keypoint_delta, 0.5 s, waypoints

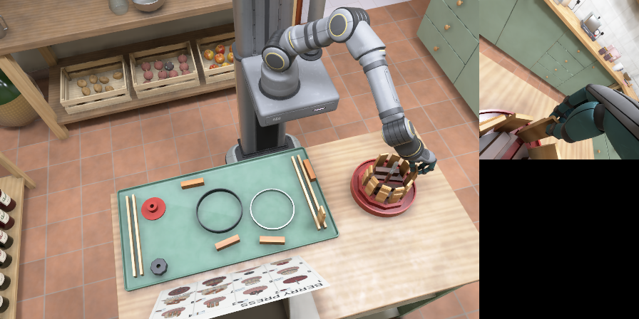R 464 984 548, 0 100 -3, 100 0 -9, 3, tips 13 33 105, 18 49 105, 4 49 105. Base. Camera 1128, -5 85 52, 100 5 0

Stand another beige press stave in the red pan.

R499506500505500500496500501t500511496i499494498m500496498 B500500500
